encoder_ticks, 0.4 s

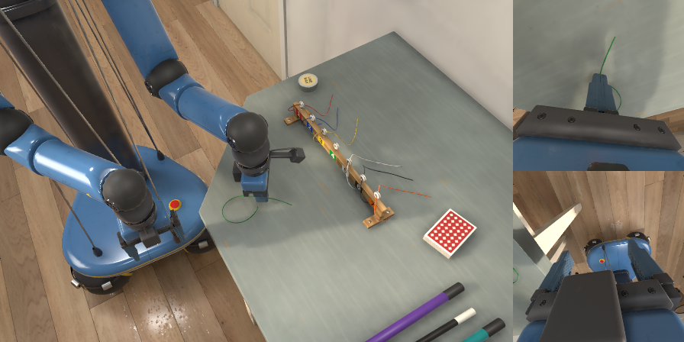R joints -36 31 68 0 -99 36, 515 100 806, 0 0 -100, 0 -100 0, 94. L joints 16 17 94 -2 -110 -135, 516 348 828, 2 4 -100, 88 -48 0, 0. Torso joints 644. Camera 1013 194 1676, -55 17 -82, 40 91 -8
1639,2399,2827,2048,919,2457,94,2230,2239,3122,2025,802,508,0,644

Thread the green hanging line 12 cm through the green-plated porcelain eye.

1639,2398,2827,2048,918,2457,94,2263,2263,3135,1910,807,715,0,644
